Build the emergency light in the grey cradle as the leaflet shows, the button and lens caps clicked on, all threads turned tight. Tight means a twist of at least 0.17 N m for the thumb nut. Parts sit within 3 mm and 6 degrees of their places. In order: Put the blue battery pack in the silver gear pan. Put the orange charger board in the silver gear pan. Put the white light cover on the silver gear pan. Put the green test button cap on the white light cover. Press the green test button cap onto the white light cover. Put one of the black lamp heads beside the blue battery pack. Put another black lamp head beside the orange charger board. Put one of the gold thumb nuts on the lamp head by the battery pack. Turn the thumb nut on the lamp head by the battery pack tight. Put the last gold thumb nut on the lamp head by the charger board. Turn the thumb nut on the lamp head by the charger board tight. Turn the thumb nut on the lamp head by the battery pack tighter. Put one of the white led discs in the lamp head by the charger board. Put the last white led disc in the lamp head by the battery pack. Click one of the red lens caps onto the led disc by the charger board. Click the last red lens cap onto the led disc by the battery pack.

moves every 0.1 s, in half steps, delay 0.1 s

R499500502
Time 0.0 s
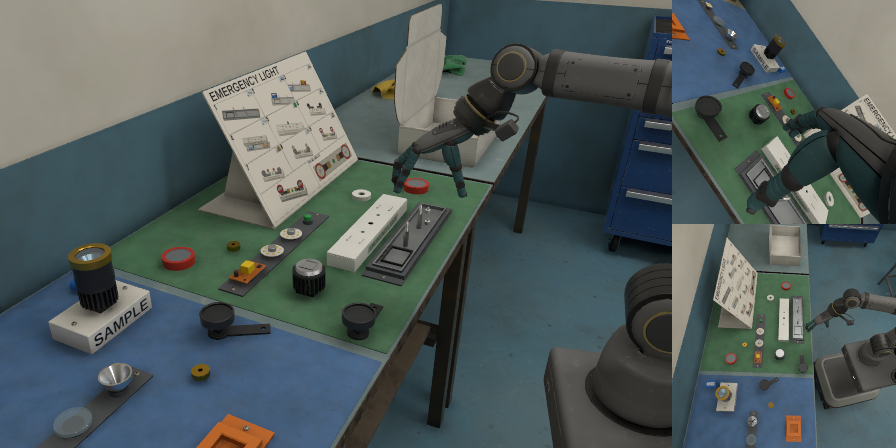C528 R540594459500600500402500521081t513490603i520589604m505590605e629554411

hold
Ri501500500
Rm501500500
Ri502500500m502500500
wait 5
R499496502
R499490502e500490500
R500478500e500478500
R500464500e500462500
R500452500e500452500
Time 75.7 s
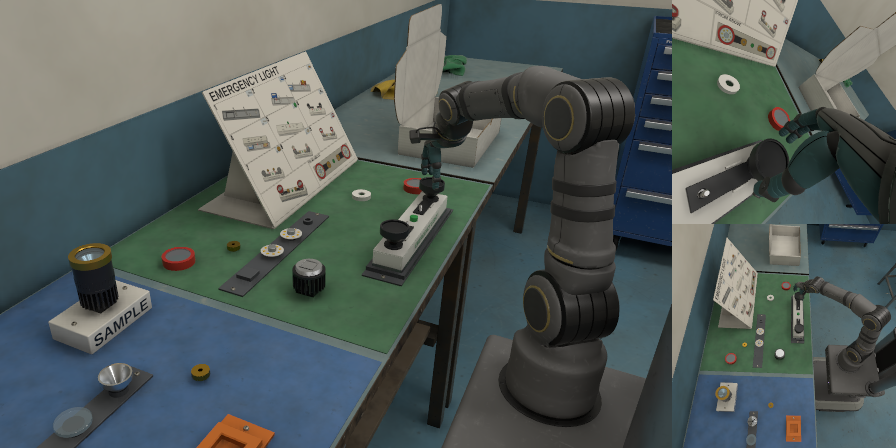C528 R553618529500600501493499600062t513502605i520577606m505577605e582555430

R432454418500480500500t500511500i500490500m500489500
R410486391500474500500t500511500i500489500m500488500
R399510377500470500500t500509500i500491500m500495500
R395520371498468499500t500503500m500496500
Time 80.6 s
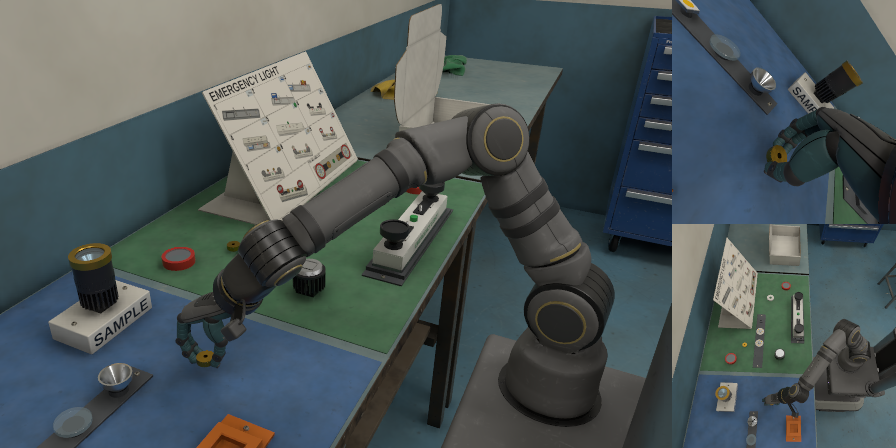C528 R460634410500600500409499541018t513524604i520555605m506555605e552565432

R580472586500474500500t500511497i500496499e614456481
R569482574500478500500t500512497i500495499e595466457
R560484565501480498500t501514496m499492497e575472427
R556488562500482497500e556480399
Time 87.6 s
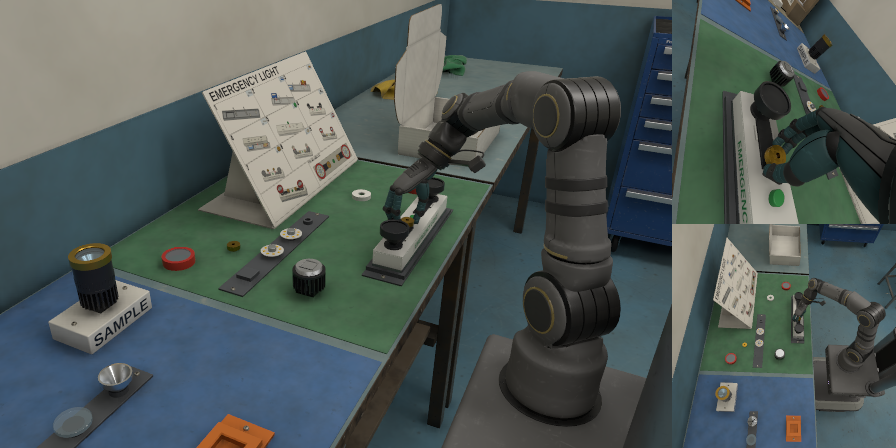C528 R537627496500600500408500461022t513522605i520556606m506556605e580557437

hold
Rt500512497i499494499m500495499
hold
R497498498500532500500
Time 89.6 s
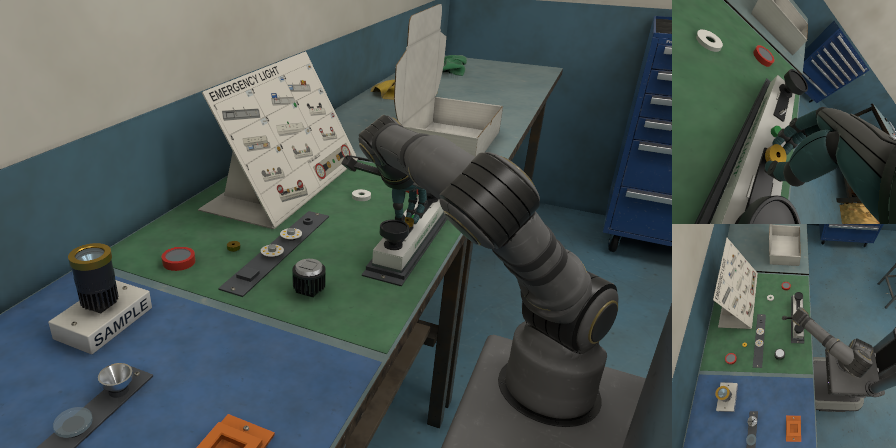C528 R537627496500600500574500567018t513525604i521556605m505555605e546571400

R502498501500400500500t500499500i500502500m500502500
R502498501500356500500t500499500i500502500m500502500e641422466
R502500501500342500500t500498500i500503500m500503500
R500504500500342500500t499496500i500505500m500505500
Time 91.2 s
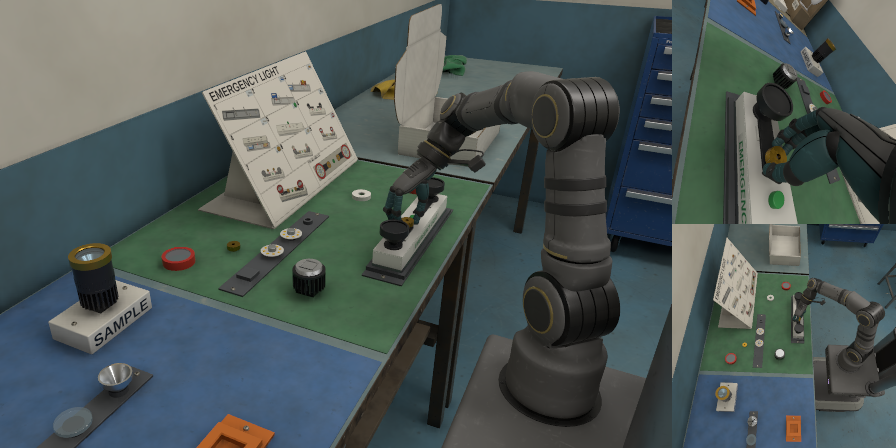C528 R537627496500600500409500458021t514521605i520555605m505555605e580557436

Rt500512496i499497499m500497498
R497498500500498500500t500513496i500495499m500495498
R497498500m500495499
Ri500496499
hold
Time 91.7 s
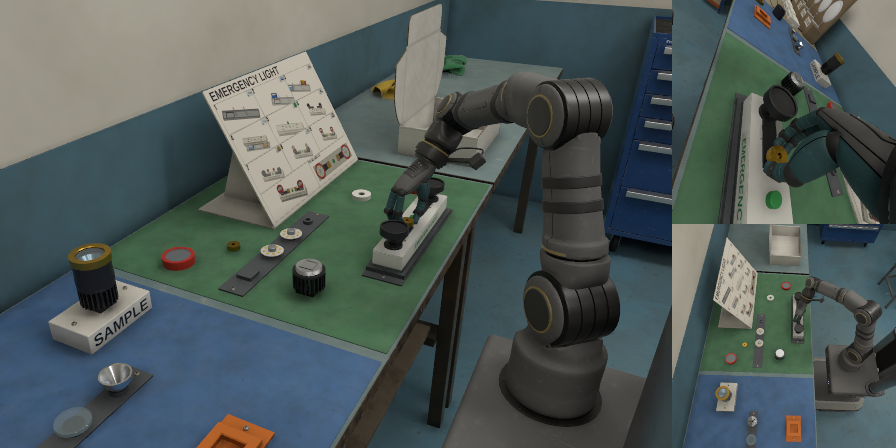C528 R538628496500600499412499452018t514524604i520554604m505555604e580558440

R497498500501524498500t499512497
R496498499501570498500
R496498499501616498500
R497498500501648498500
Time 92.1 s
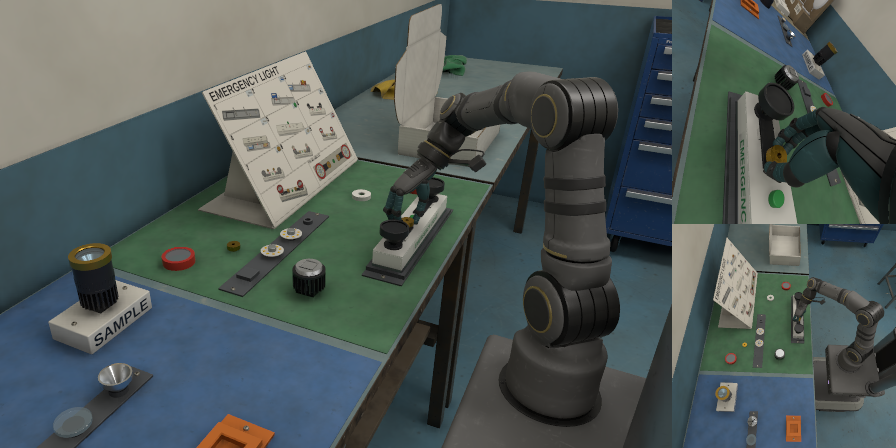C528 R537628496500600500405500468018t514523604i520554604m505555604e580557437

R497500500501660498500
R499500502500660500500
R499498502502654501500t502513497e499504385
R499498502504646501500
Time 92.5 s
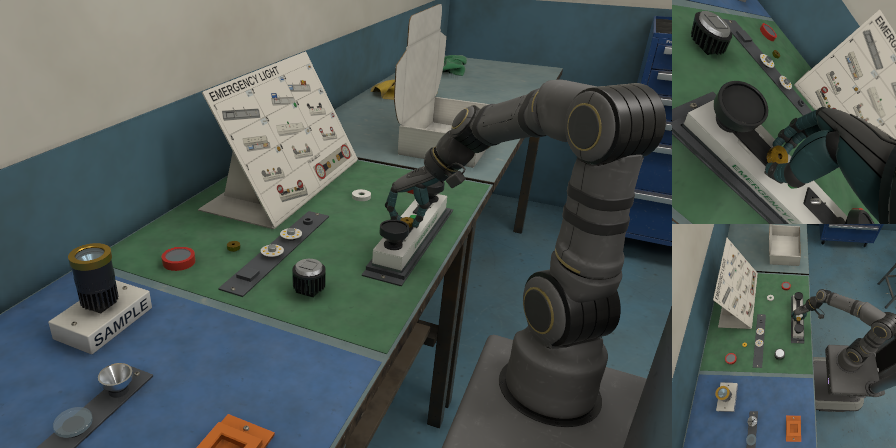C528 R537628496502600498413502549018t512524604i520554604m505555604e585554419

R499498502504640501500
R499498502506642499500e404526419
R499496502504648501500
R500498503504656498500t503511497i499496499m500494498e340558448
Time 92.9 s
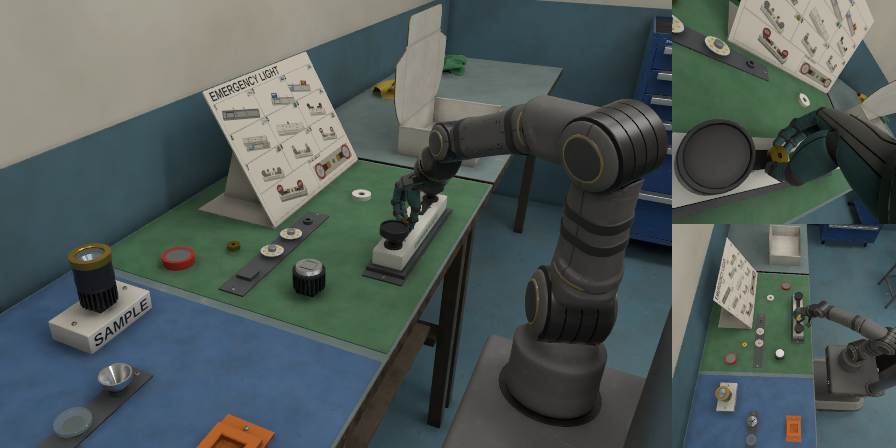C528 R537627495500600498471502596018t512525604i520555605m505556605e579556405

R500500503504662498500
R502502504502664497500
R502504501502664497500t503510497e339592543
R502504501500602497500t501505499i499498500m500497499
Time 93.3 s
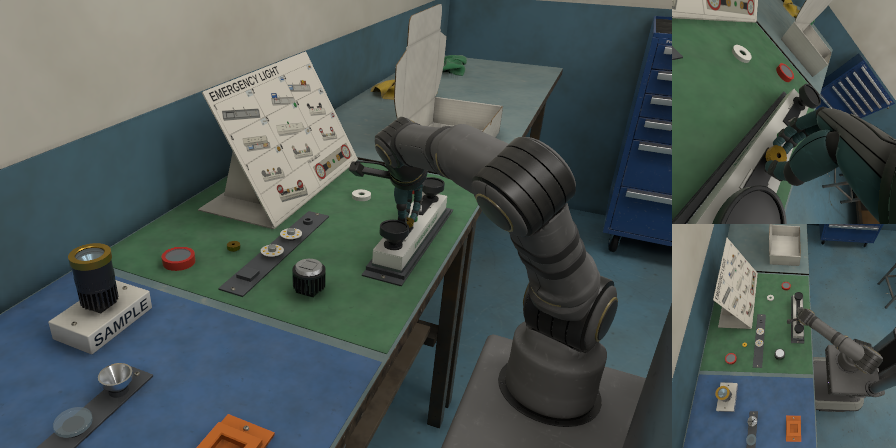C528 R537627496499600500555501584018t513525604i520555605m506557605e554566398

R502502501500506497500t499500500i500501500m500501500
R502500501498414499500t499499500
R503500500500362500500t500498500i500502500m500502500
R502500501500342500500t500498500i500502500m500503500
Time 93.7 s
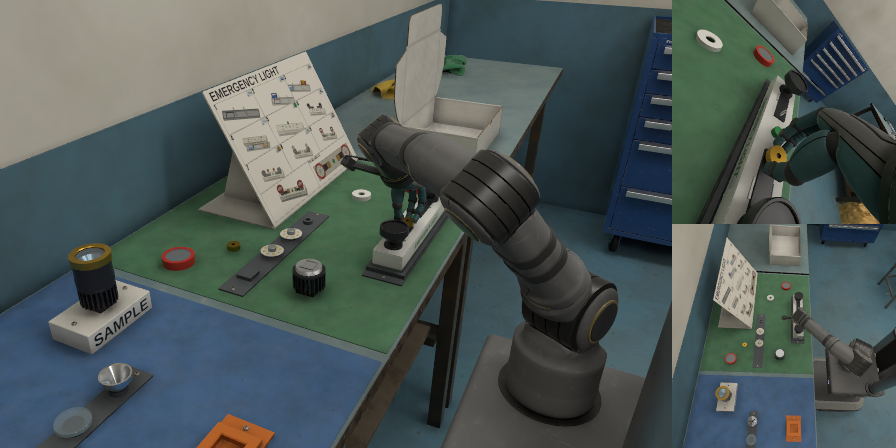C528 R537627496500600500560500580021t514523605i520557605m506558605e546570401

R500504500500338500500t499497500i500504500m500504500e676426519
R499508502500342500500t499494500i500504500
R500510500501352498500m500502500
R500508503501362498500
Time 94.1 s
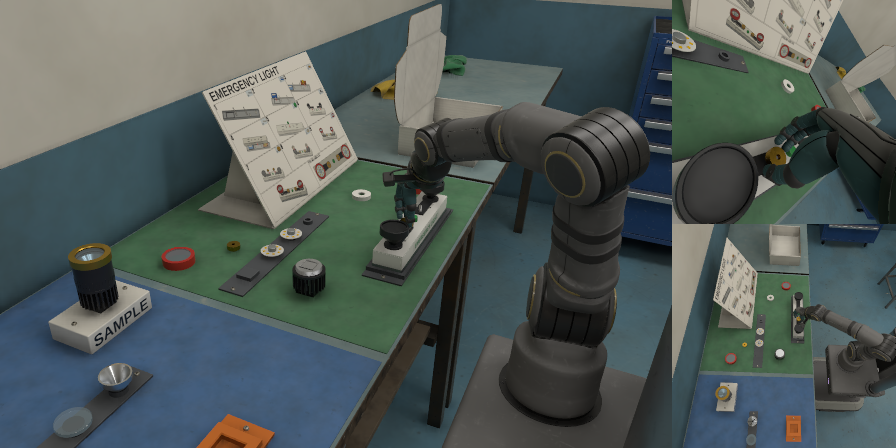C528 R537627495499600499477501597029t513519605i520561605m506561605e573558401

R502506504501364498500
R502502504501360498500i500501500
R499500504502352501500
R499498504503344502500t500503500i500499500m500498500
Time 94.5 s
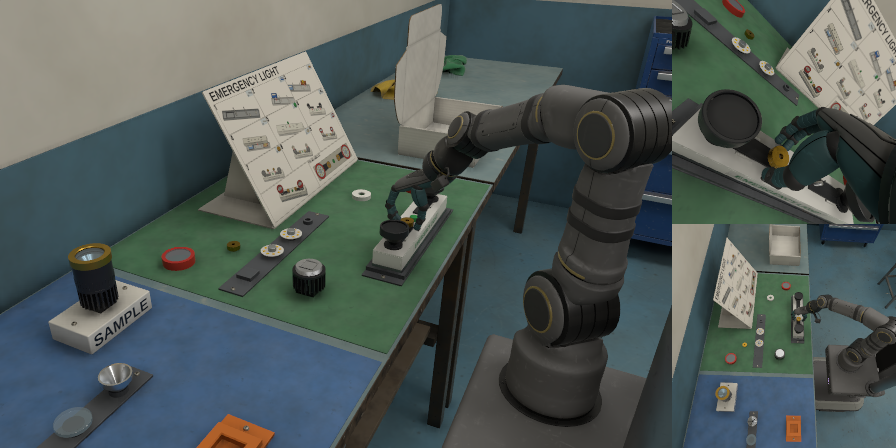C528 R537628495501600499417502555033t513517605i520562605m506562605e586554413

R498498503502340504500t500509500i500493500m500492500
R499498502500340503500t500512500i500489500m500488500
R500498500499376502500t500502499i500498500m500499499
R502500501499424502500t500504499m500501499
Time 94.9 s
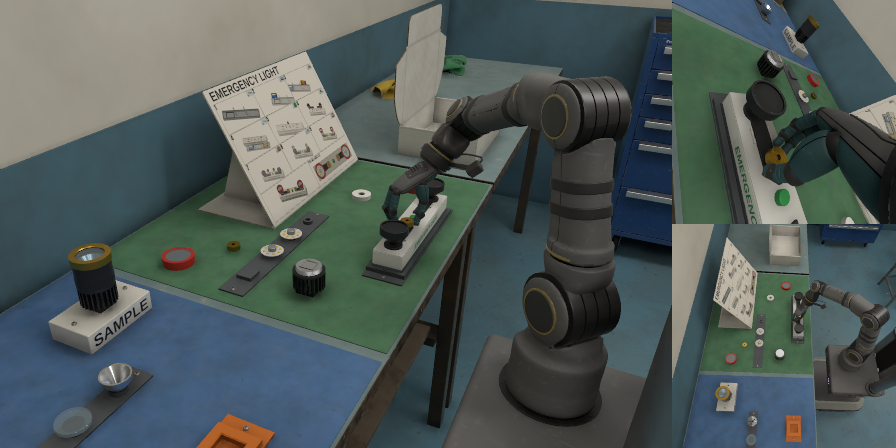C528 R537627496501600500404501473021t514521605i520555605m506554606e581556432

Rt499509497i499502499m499500498
Rt500513496i499498499m499497498
hold
Rt499513497i500496500m500495499
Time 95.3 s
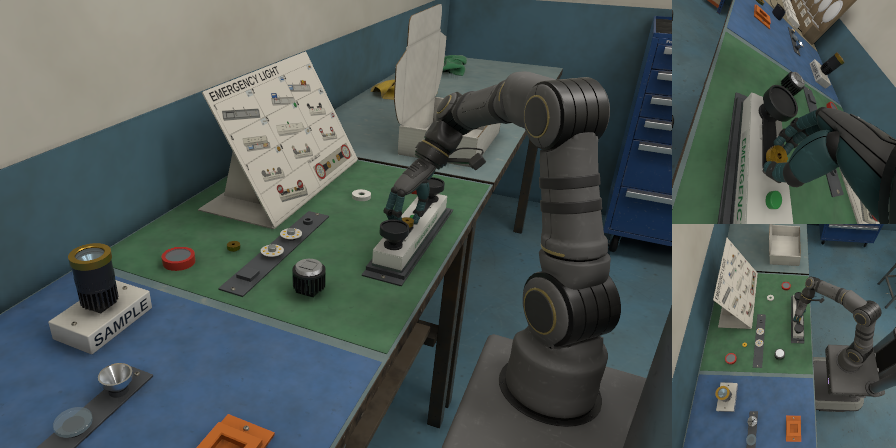C528 R538628496500600499412500452019t515524604i519556604m505555604e579558439

R496498499501518498500t499512497
R494498501501564498500i500496499
R496498502501612498500
R497500500501648498500i499498499
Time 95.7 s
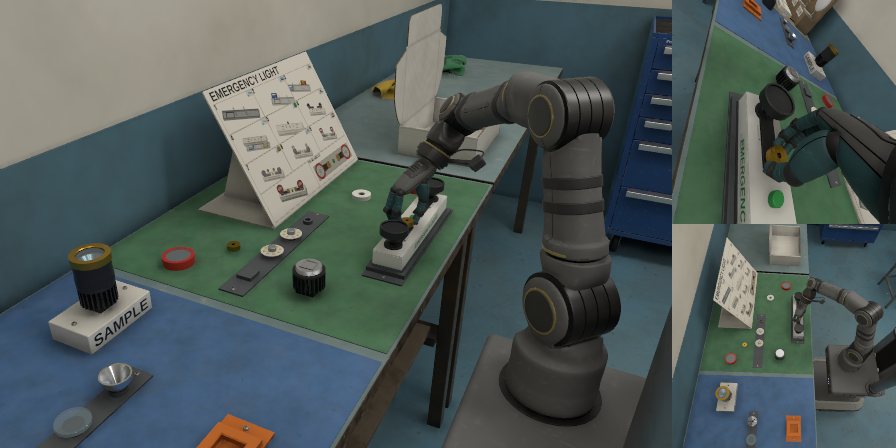C528 R537628496500600500406500466018t514523604i520554605m505554604e579557438

R497500500501660498500e539486370
R500500500502660501500
R499498502502656501500t501513497e503504383
R499498502504648501500
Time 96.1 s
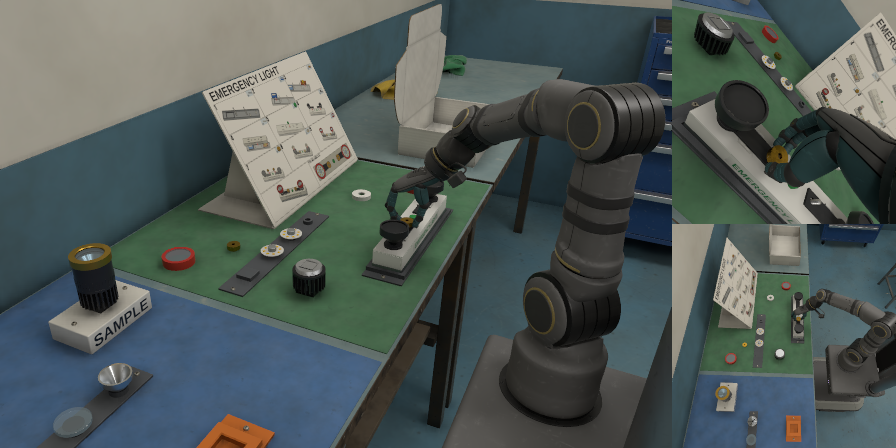C528 R537628496501600499412502547018t512524604i519555604m505555604e585554420

R499498502504640501500t503512496
R499498502504640501500e409524421
R499496502503644500500
R500498503504654498500t502510497i500496499m500493497e343554447
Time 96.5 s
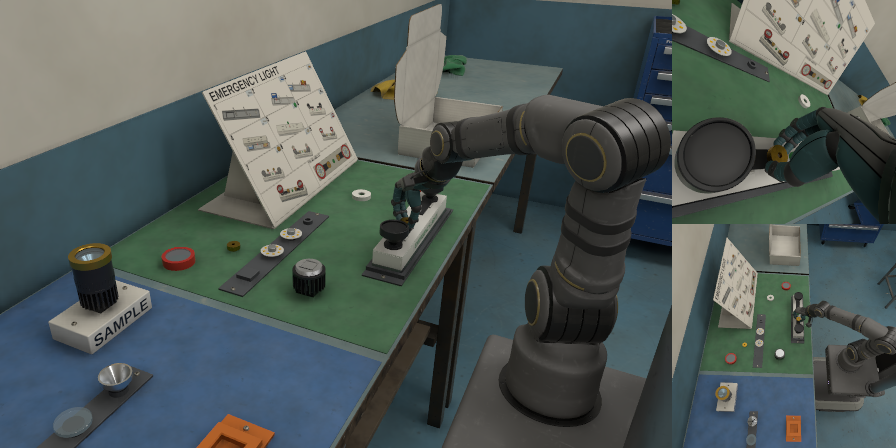C528 R537627495499600498469501595018t513525604i519556605m505556605e580556405

R500500503502660497500
R502502504504666495500
R502504504502666497500t502511497i499494499m500492497e337590542
R502504501500612497500t501506499i499497500m500496499
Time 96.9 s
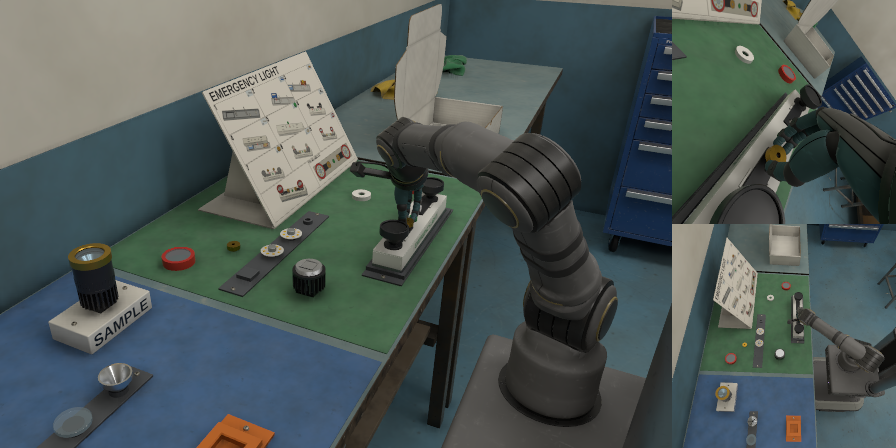C528 R537627496499600500553501585018t514525604i520556605m505556605e556565399

R502502501500516497500t500501500i500501500m500501500
R503500500498422499500t500499500i500502500m500502500
R502500501500364500500i500502500m500502500
R502502501500346500500t499498500i500503500m500502500
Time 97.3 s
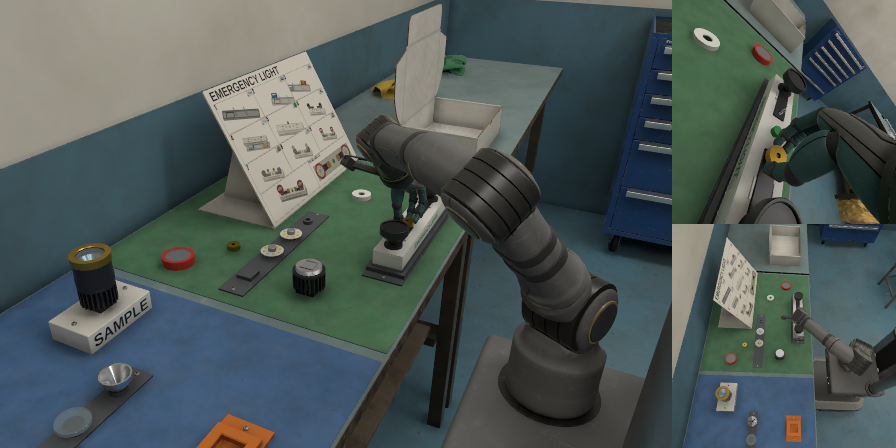C528 R537627496500600500561500579022t514523604i520557605m505557605e547570401

R500504500500344500500t499498499i500503500m500503500e664430512
R500506500500350500500t499497499m500504500
R499506502500358500500
R500506503501364498500t500497500i500501500
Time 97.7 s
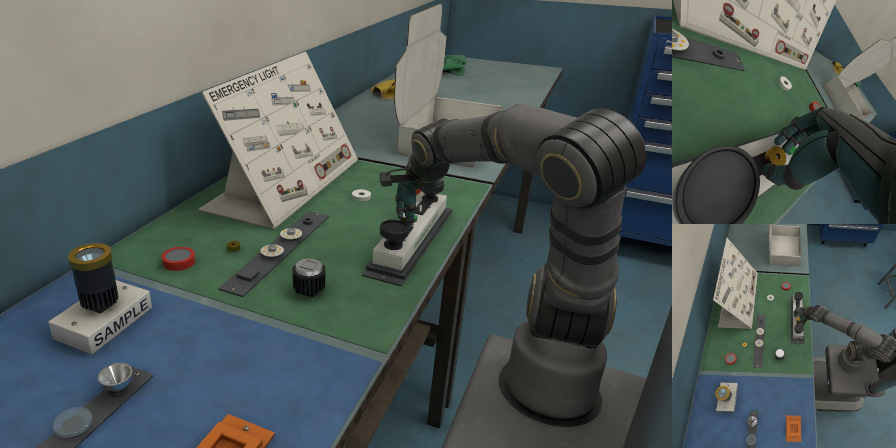C528 R537627495499600499482500598027t513521604i520560605m505561605e572558401

R502506504501364498500t500497501i500501500
R500504503501362498500i500502500
R499500504502354501500
R499498504502346501500
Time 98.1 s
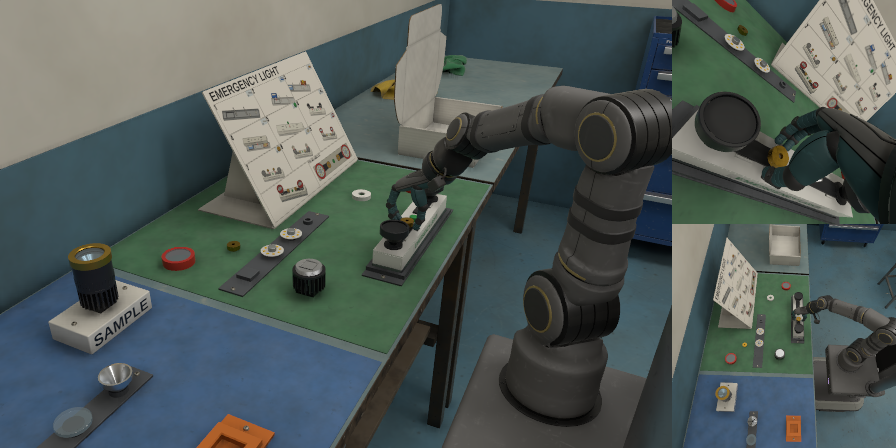C528 R537628495501600499420502560032t513517604i520561605m505562605e586555412

R499498504502340504500t500505500i500495500m500495500
R499498502500336503500t500511500i500489500m500489500
R499500502500362503500i500489500m500489500
R500500500499410502500t500503499i500501500m500501500
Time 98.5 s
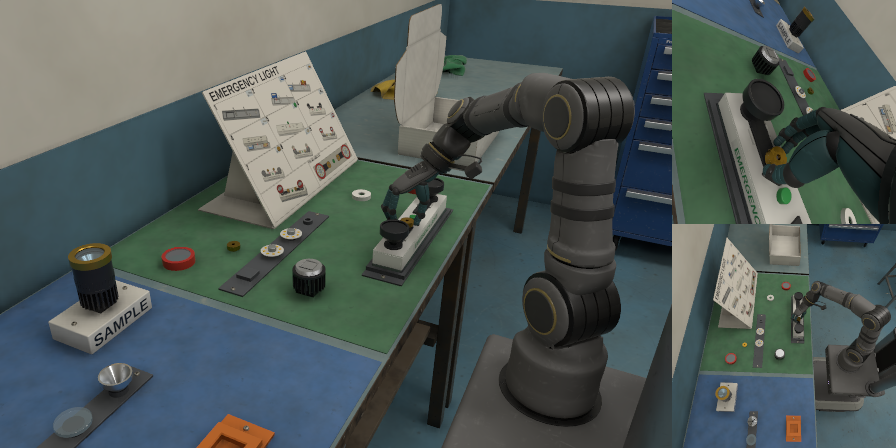C528 R537628496501600500402501478021t514521605i520555605m505555605e582555431

Rt499507497i499503499m500502498
Rt499512496i499500499m500500498
hold
Rt499513497i500496499m500496499
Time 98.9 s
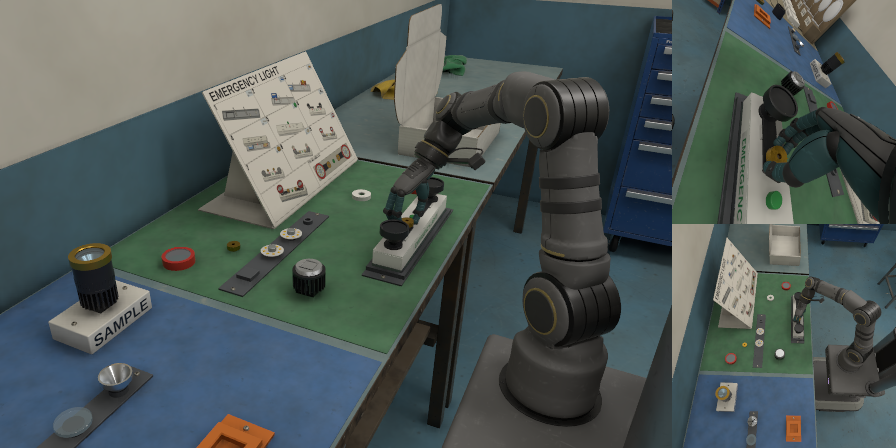C528 R537628496500600499412500452020t515523604i519555605m505556604e578558439

R497498500500508500500i500496499m500495499
R497498500501550498500
R496500502501600498500
R497500500501640498500
R497500500503658500500
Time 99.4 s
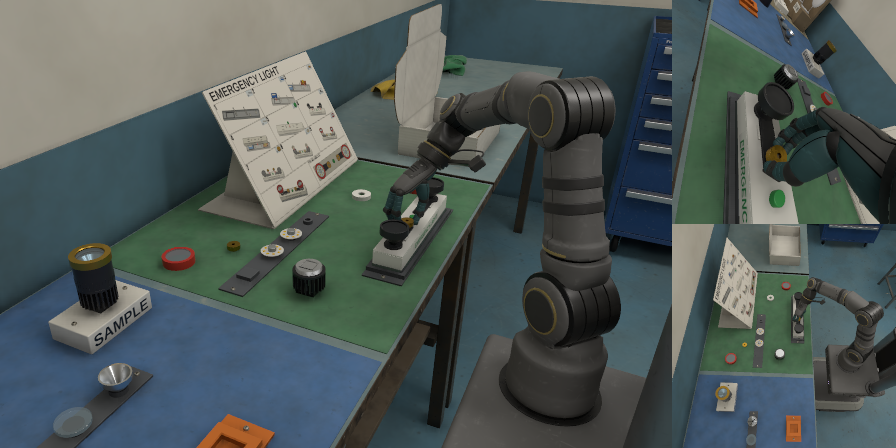C528 R537628496501600499405500469018t515524604i520554604m505555604e580556435

R499500502503660500500e535492372
R499498502502656501500t500513496
R500498503502648501500e483508395
R499498502504640501500
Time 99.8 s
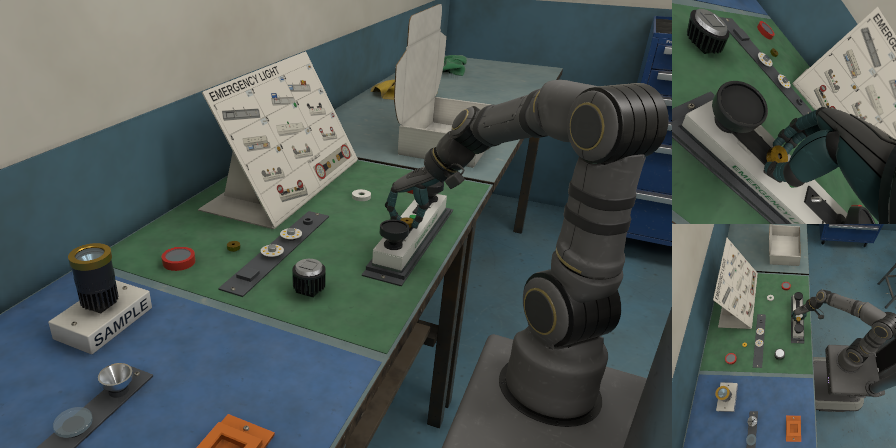C528 R537628496501600499414502551018t513524604i520554604m505555604e586554417

R499498502504634501500
R499498502504636501500t502512497
R500498503503642500500e368542447
R500498503503652500500
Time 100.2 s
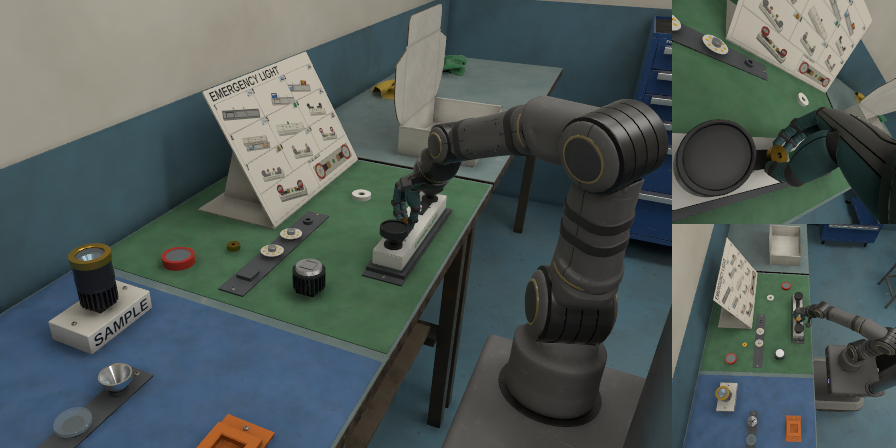C528 R537628496500600499472501596018t513525604i520555605m505556605e577557403

R500500503501660498500t503512496i499494498m499492497e333570493
R500502503501664498500
R500504500500650500500t502510497i499495499m500494498
R500504500500566500500t500503500i500499500m501498500
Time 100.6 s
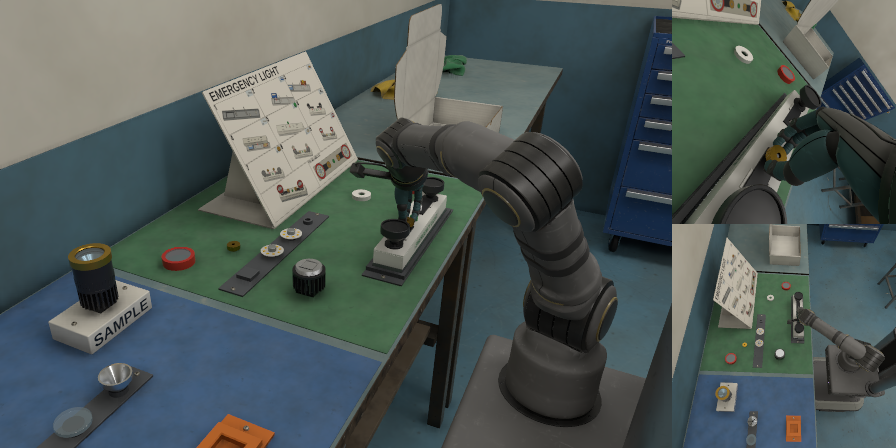C528 R537627496500600500553500585018t515525604i520555605m505556605e553566400

R502500501500468500500t499500500i500501500m501501500
R502498501499388502500t499499500i500502500m500502500
R502500501499352502500t499498500i500502500m500503500
R500502500500344500500t499498500i500503500m500503500e662428498
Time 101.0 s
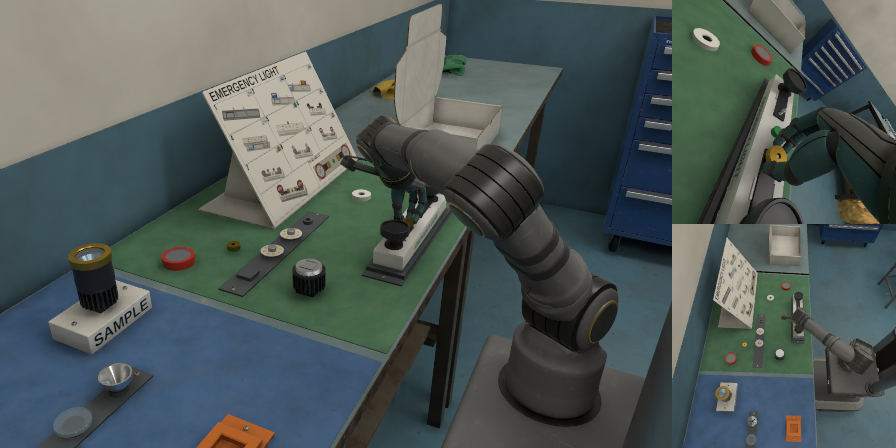C528 R537627496500600500561500579021t514523605i520556605m506557605e550568401

R500506500500346500500t499494500i500505500m500505500
R499508502501354498500i500504500m500503500
R500508503501364498500
R500508503501368498500
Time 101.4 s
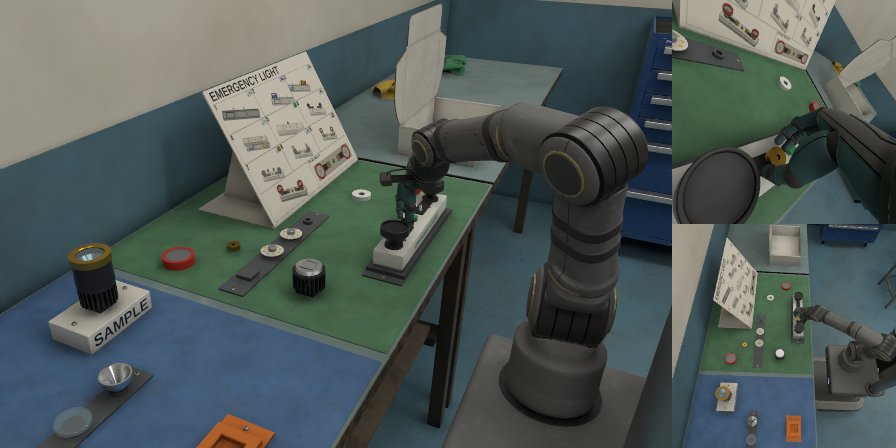C528 R537627496499600499482500598030t513518605i520561605m506562605e576557402

R500504503501370498500
R500502503500366500500
R499498504502356501500
R499498504502346501500t500503500m500498500
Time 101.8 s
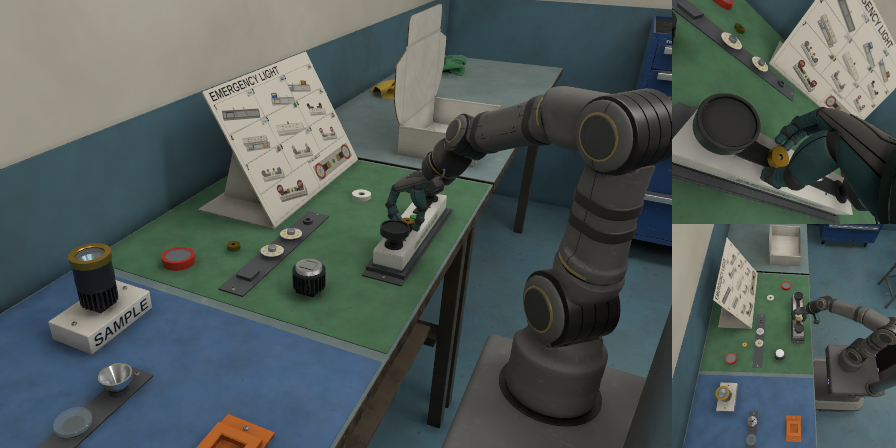C528 R537628495501600499422502562033t513517605i520562605m506562605e586554414

R498498503502340504500t500509500i500494501m500492500
R499498502500340503500t500512500i500489501m500489500
R500498500500376503500t499501500i500489500m500495500e469526598
R502500501499424502500t499499499i500493499m500495499
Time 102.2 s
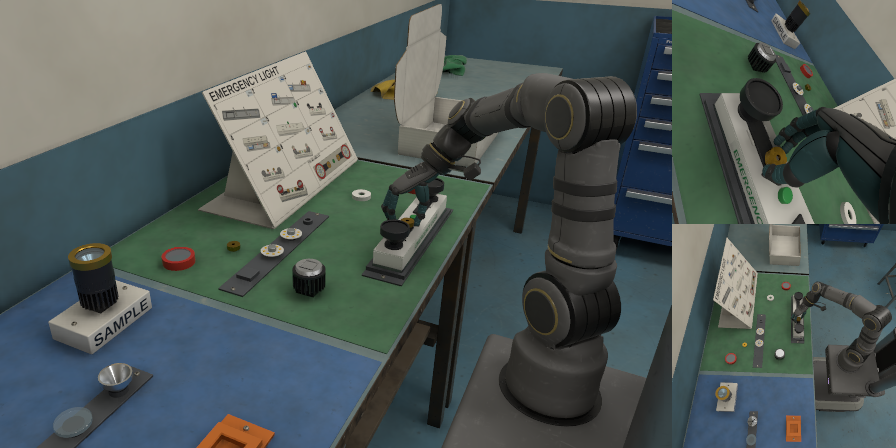C528 R537628496501600500401501483023t514521605i520557606m506556606e581555432

Rt498507498i499498499m500498499
Rt499514496i499497498m500496498
Rt500519496i499494498m499494498
Rt500517496i499493498
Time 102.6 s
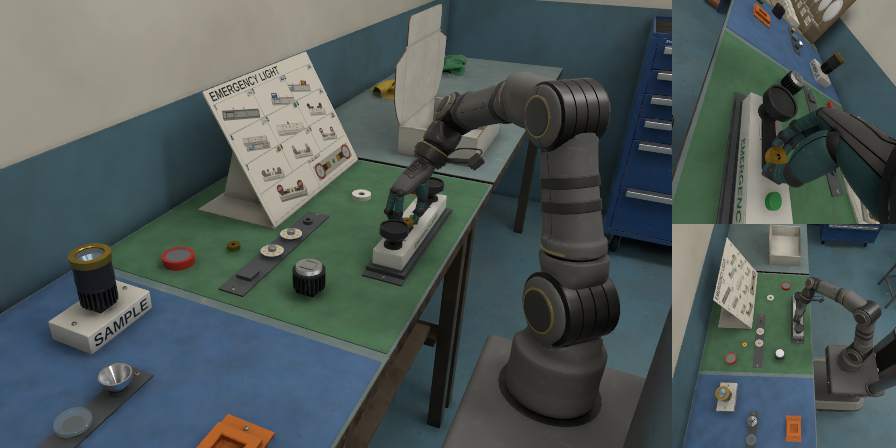C528 R537628496500600500412500452019t514522605i520553606m506553605e579558440

R497498500500518500500t500515496m499493497
R499500502501564498500m500493497
R499500502501612498500
R500500500501646498500
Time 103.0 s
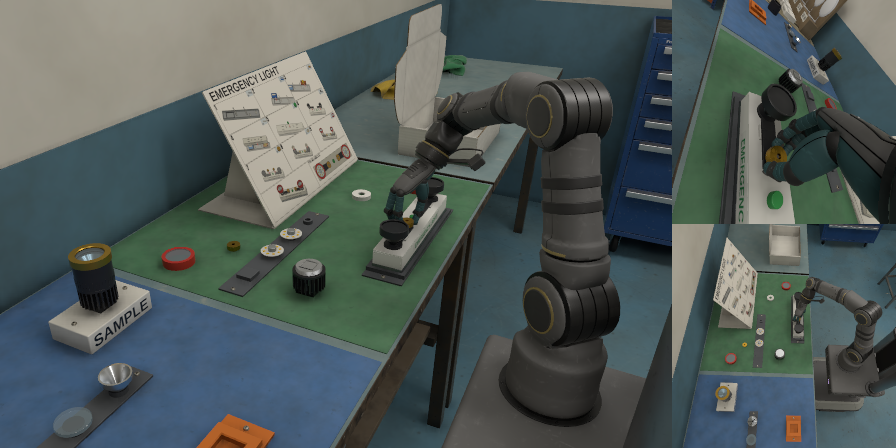C528 R537628496500600500408500460018t514523605i520553605m505553605e580557438

R502500501500658500500
R502500501502658501500
R502498501502652501500e505502390
R502498501502642501500
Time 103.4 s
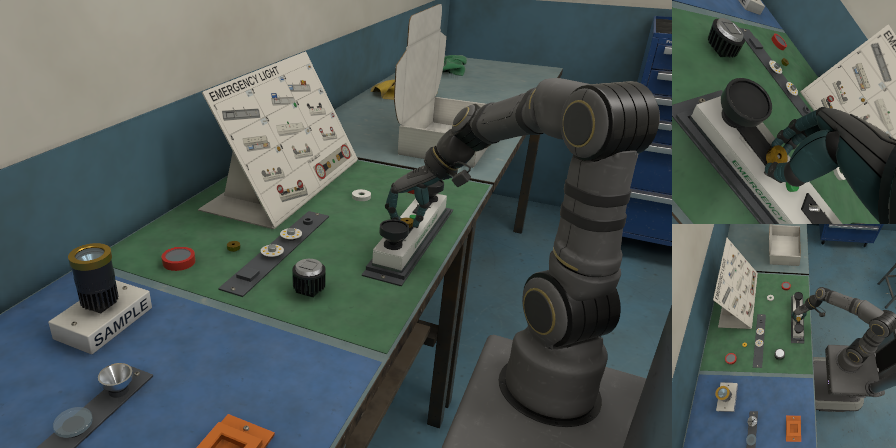C528 R537628496501600499408502539017t512523605i521553605m505554605e585554419

R502498501503634500500
R500498503503632500500t504514496m500492497e416520429
R500498503503638500500
R500498503503646500500
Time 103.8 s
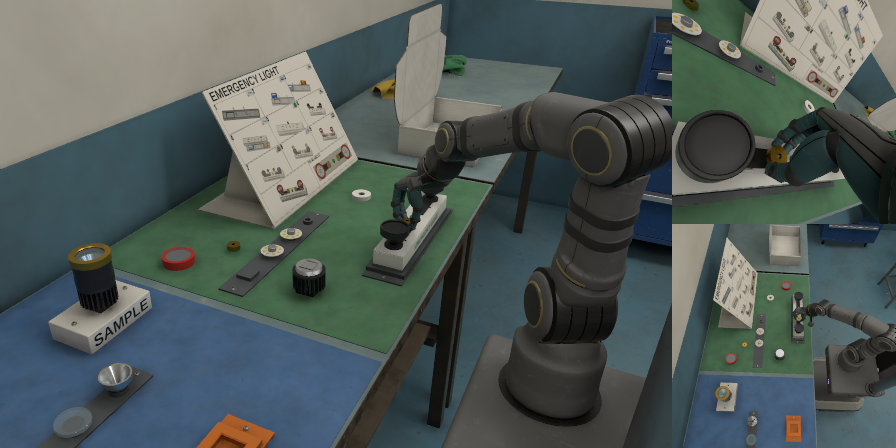C528 R537628496500600499460501592018t512524604i521553606m505554605e581556406

R500500503501654498500e343558476
R502500501501660498500
R502500501501664498500
R500502500501628498500t502509498i499495499m500495498
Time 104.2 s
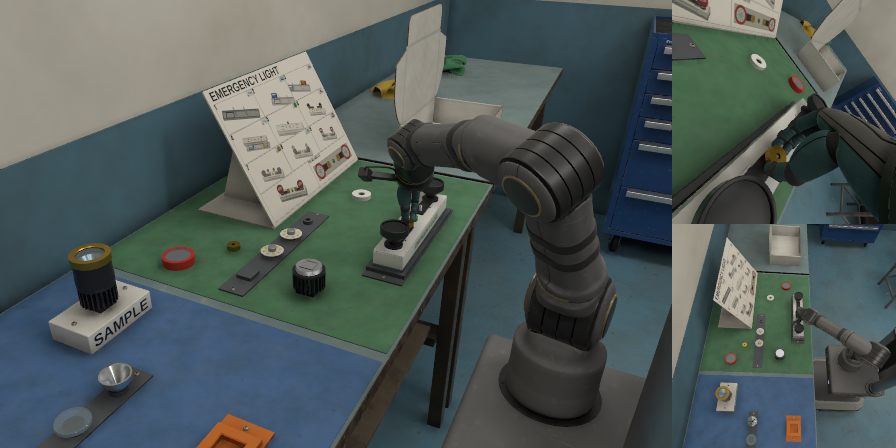C528 R538628496500600500539500592018t513523605i521553606m505554605e558564399

R500500500500536500500t500501500i500499500m500499500
R500498500500442500500t500499500i500501500m500501500
R500498500497374500500t500499500i500502500m500502500
R499500502498348499500t500498500i500502500
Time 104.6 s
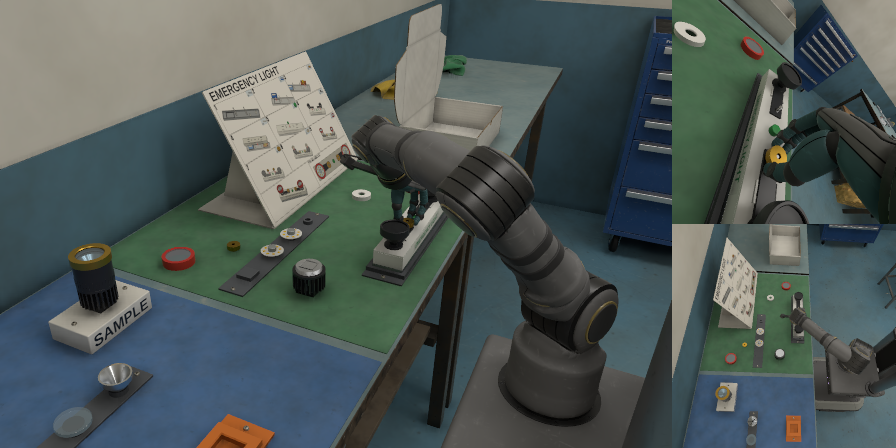C528 R538628496500600500571500571020t513522605i521554606m506555606e547569402

R499504502498344499500t500498500i500502500m500503500e660436507
R499506502500348500500t500494500i500507500m500507500
R500508500500358500500t499495500m500506500
R502506501500366500500i499505499
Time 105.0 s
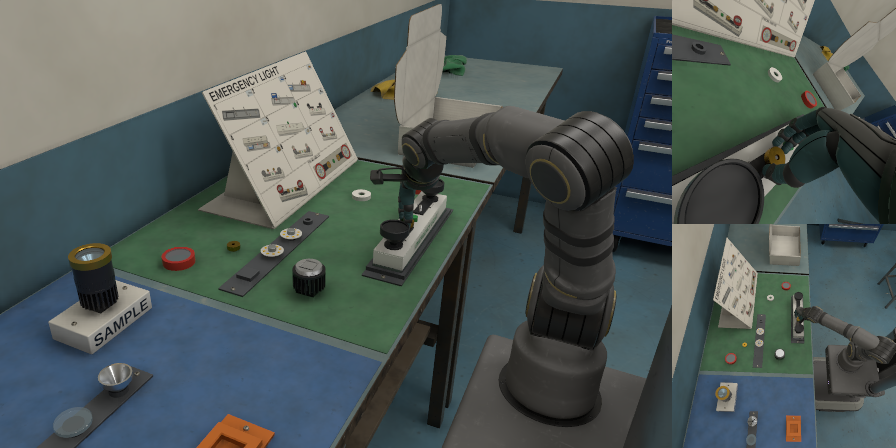C528 R537627496499600499486501599029t513518605i521559606m506560606e577557403

R502506504501370498500t499499499m500501499
R502502504501368498500
R499500504502362501500
R499498504502354501500
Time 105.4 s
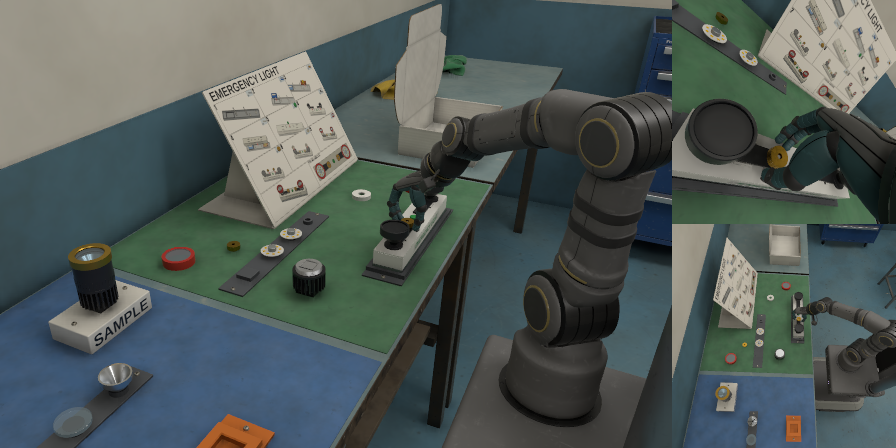C528 R537628496501600499431502572034t513516604i520562605m506562605e586555412

R498498503502344504500t500503500i500497500m500497500
R500498503502338504500t500509500i500492500m500492500
R499500502500348503500t500511500i500489500m500489500
R502500501500390503500t500501500i499500500m499500500
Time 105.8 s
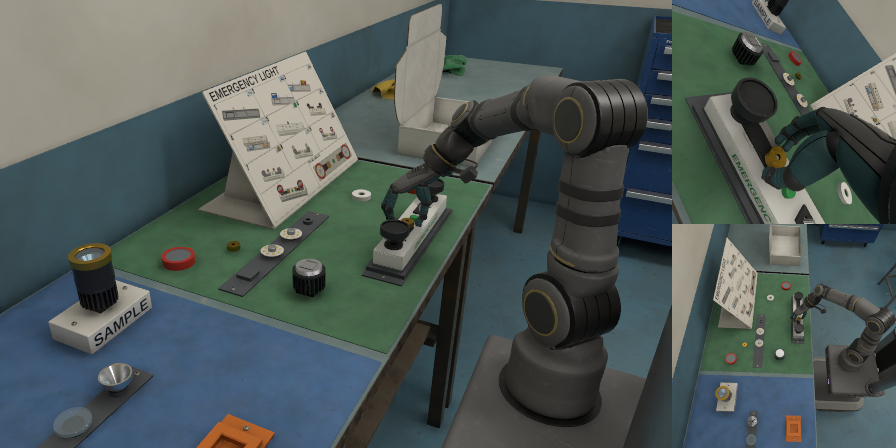C528 R537628496501600500400501498028t513519604i520560605m506560605e583555429

Rt500503499i500501500m500501500
R500500500500476500500t500509498i499500499m500500499
Rt500512497i500496499m500496498
hold
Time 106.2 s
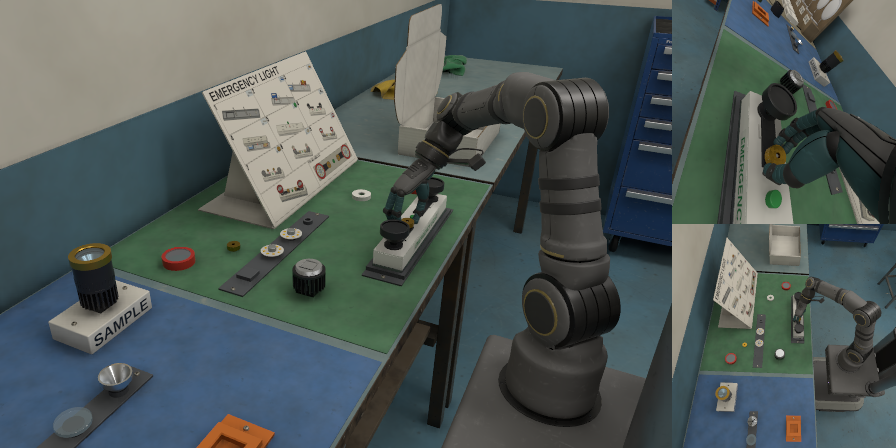C528 R537628496500600500412500453022t514522604i520557605m505557605e578558439

Rt501512497i500494499m500495499
R498500499500532500500
R498500499500580500500t501512497
R498500499500626500500
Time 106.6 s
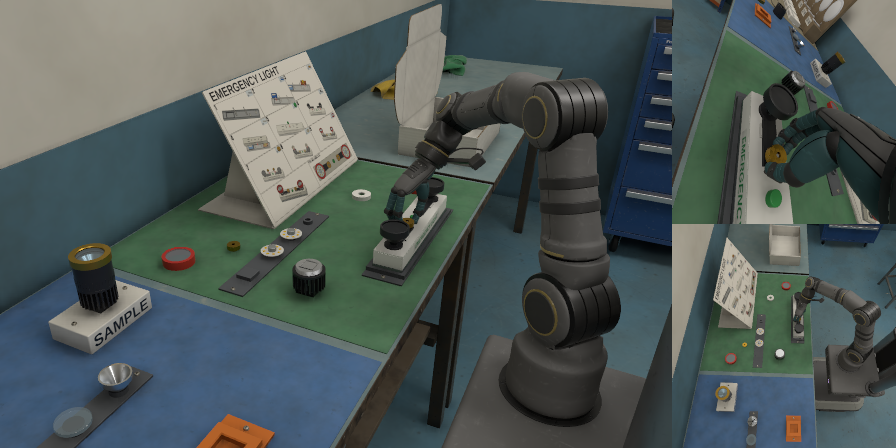C528 R538628496500600500411500454019t513523604i520555605m505555604e578558439

R498500499500652500500
R500500500500658500500t502513497e541488374
R500500500500656500500
R500500500502650501500e496504392
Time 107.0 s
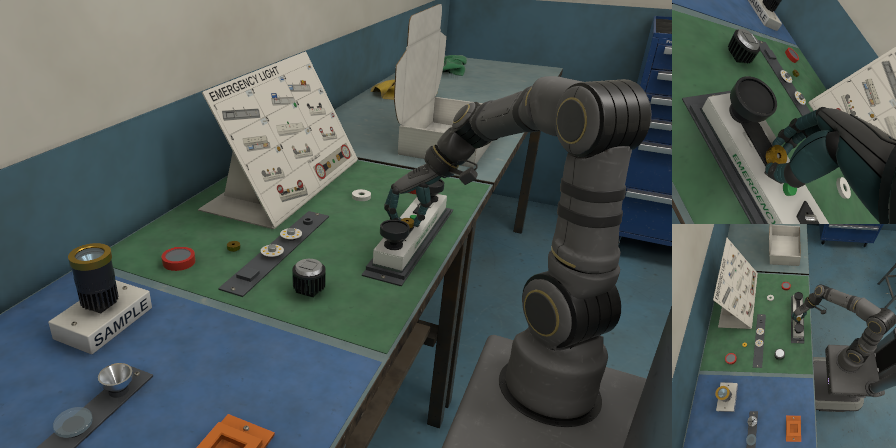C528 R538628496501600499403501524018t512523604i520554605m506555605e585554423

R499498502503642500500
R499498502503634500500
R499498502503634500500t504511497m499494498
R499498502503640500500e381534442
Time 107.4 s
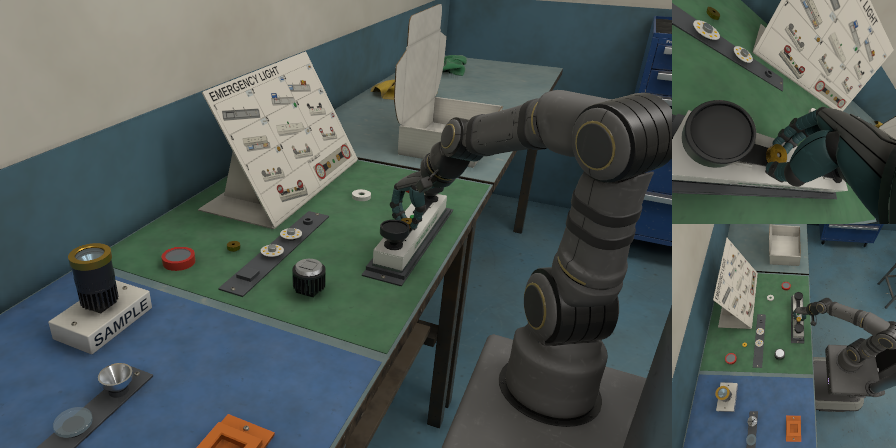C528 R538628496500600498449502586018t512525604i520555605m506556605e583555407

R499500502504648498500
R500500503502656497500e338562482
R500502503502662497500t503513496i498492498m500493498
R500502503501664498500t503512496
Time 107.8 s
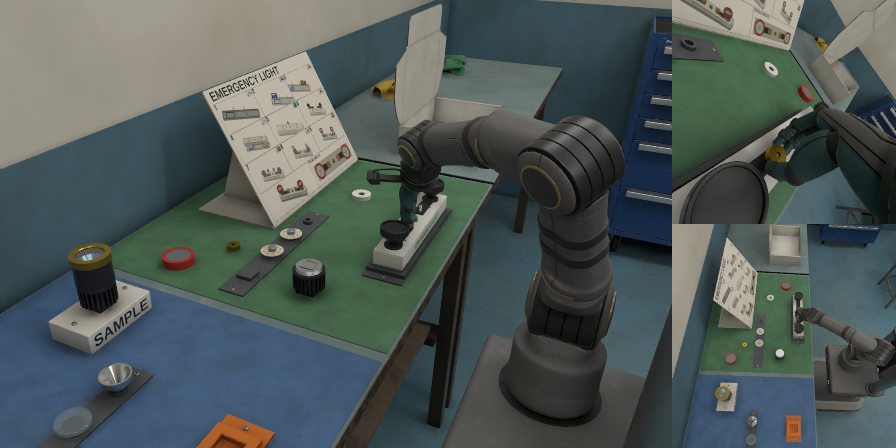C528 R538628495500600499524501597018t513525604i520555605m505555605e563561399

R500502503501604498500t501506498i499496499m500497499
R502502501500506500500t499500500i501500500m500501500
R502500501499414502500t500499500i501502500m500502500
R502498501499360502500t500499500i500503500m500503500
